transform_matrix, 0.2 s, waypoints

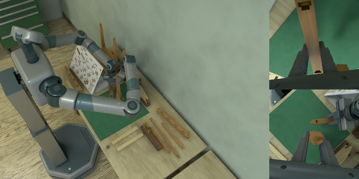R 524 -158 1131, -21 27 -94, 78 63 1, 24. L 529 -29 850, -18 -25 -95, 80 -60 0, 26. Base. Camera 5 -1095 2448, 35 49 -80, 83 -56 2
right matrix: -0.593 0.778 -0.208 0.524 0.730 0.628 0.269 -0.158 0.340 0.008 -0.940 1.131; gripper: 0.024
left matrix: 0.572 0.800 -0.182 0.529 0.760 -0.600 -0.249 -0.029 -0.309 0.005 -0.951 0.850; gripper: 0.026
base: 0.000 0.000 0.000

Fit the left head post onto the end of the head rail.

right matrix: -0.702 0.664 -0.257 0.472 0.624 0.748 0.227 -0.146 0.342 -0.001 -0.940 1.091; gripper: 0.000
left matrix: 0.566 0.804 -0.183 0.529 0.763 -0.595 -0.254 -0.028 -0.312 0.004 -0.950 0.850; gripper: 0.001
base: 0.000 0.001 0.000
